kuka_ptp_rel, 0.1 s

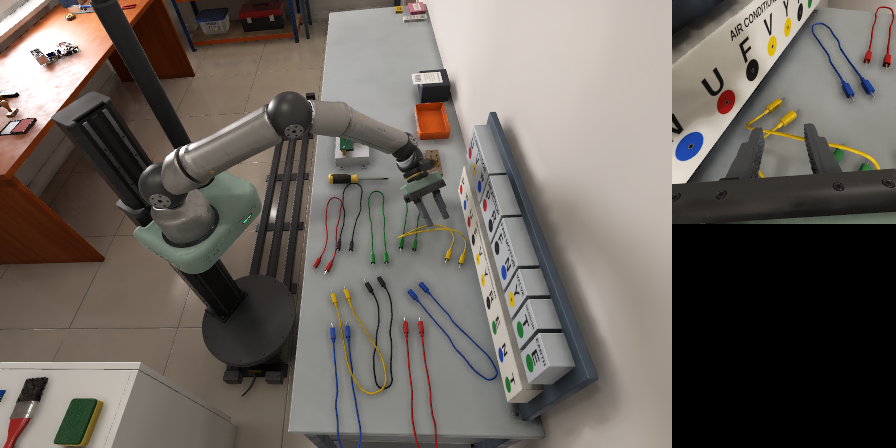R joints -37 62 16 72 -81 67 -54, 639 363 888, 69 -43 -58, -53 -85 0, 42. Torso joints 532. Base. Camera 809 -284 1710, -39 48 -79, 84 53 -10

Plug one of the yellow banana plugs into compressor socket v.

PTP_REL {A1 0.62, A2 1.26, A3 -0.34, A4 -1.94, A5 0.41, A6 -0.06, A7 -0.98}
